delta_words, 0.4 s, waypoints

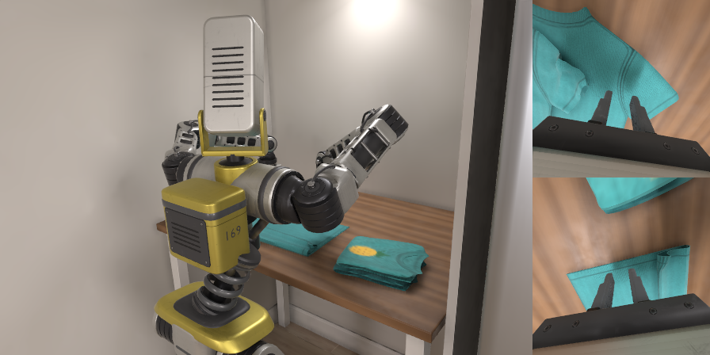R 159 573 1241, -3 100 -3, -65 -5 -76, 26. L -26 572 1509, -2 100 -3, 65 4 76, 32. Base. Camera 1424, -2 31 95, 100 6 0

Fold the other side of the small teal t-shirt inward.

R right 48 up 14 away 56 tipaway 2 tipright 2 L right 54 up 13 away 58 tipaway 2 tipright 2 B500500500
